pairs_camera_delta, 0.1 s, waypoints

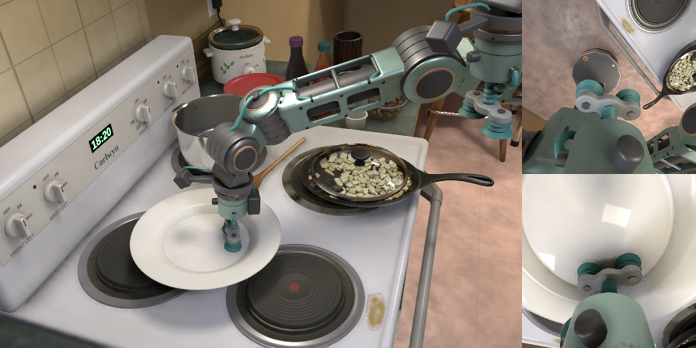R -52 116 919, -4 83 56, -15 -56 81, 0. L 260 -61 585, 7 81 58, -22 -55 81, 40. Camera 1583, -7 -81 -58

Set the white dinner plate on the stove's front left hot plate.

R: position x=+68 y=+13 z=-36 rotation rx=-0.4 ry=+0.2 rz=+0.6 | L: position x=+2 y=-1 z=-1 rotation rx=+0.1 ry=-0.1 rz=+0.1
